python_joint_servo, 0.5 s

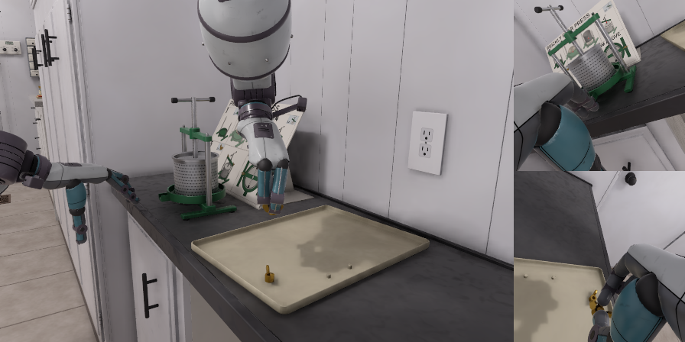R joints 114 37 -127 96 -96 92 -7, 652 -302 103, 0 -1 -100, -39 -92 1, 1, tips 24 42 133, 27 72 136, 9 56 79. L joints 16 18 -62 125 -56 -98 75, 405 0 36, 34 16 -93, -84 -39 -38, 119, tips 21 14 152, 30 -130 154, 6 -130 154. Torso joints 499. Camera 315 -884 338, 46 86 -23, 88 -47 0
right.servo_j([1.997, 0.640, -2.216, 1.669, -1.670, 1.609, -0.127])
right.gripper.move(0.001)
right.move_thumb(0.024, 0.042, 0.133)
right.move_index(0.027, 0.072, 0.136)
right.move_middle(0.009, 0.056, 0.079)
left.servo_j([0.278, 0.312, -1.076, 2.178, -0.970, -1.708, 1.316])
left.gripper.move(0.119)
left.move_thumb(0.021, 0.014, 0.152)
left.move_index(0.030, -0.130, 0.154)
left.move_middle(0.006, -0.130, 0.154)
torso.move(0.499)

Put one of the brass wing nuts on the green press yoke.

right.servo_j([2.110, 0.542, -2.238, 1.894, -1.875, 1.577, -0.385])
right.gripper.move(0.000)
right.move_thumb(0.025, 0.046, 0.132)
right.move_index(0.028, 0.069, 0.133)
left.servo_j([0.277, 0.312, -1.075, 2.176, -0.968, -1.707, 1.316])
left.move_thumb(0.021, 0.013, 0.152)
